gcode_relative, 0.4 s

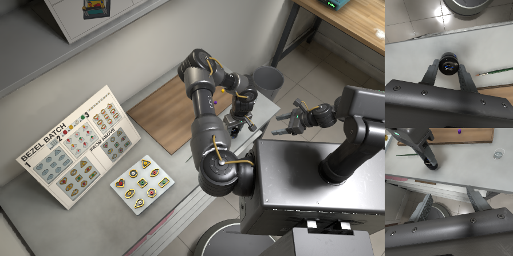R 474 -38 108, 18 68 -71, 94 -34 -8, 75. L 472 139 53, 0 0 -100, -42 91 0, 42. Base. Camera -264 350 1267, 52 -2 -86, 4 -100 4

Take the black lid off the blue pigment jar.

T1 G91 G1 X0.4 Y1.5 Z-0.3 A0.5 B-0.2 C0.0 S74.7
T2 G91 G1 X15.3 Y0.2 Z22.3 A0.1 B-0.3 C-34.6 S34.1
